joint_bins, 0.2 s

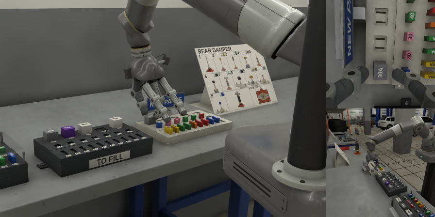R joints -45 58 -49 78 13 74 136, 687 128 927, -1 -18 -98, -95 -30 6, 38, tips 0 -32 176, 30 125 157, 0 29 178, -30 125 157. Torso joints 778. Camera -499 547 1317, 89 -35 -29, -35 -94 4

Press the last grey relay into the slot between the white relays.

129 131 129 128 131 124 129 63 128 128 128 128 128 128 128 128 128 128 128 128 128
